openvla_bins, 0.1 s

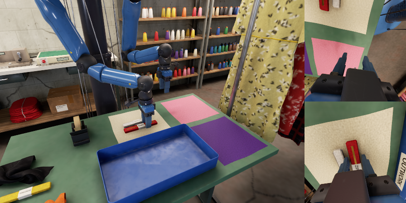R -30 112 881, 1 87 49, 42 44 -79, 39. L 72 -77 1006, 1 87 49, -42 -44 79, 50. Base. Camera 548, -1 -87 -49

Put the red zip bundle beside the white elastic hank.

128 128 128 128 128 128 120 128 128 128 128 128 128 136 128 128 128
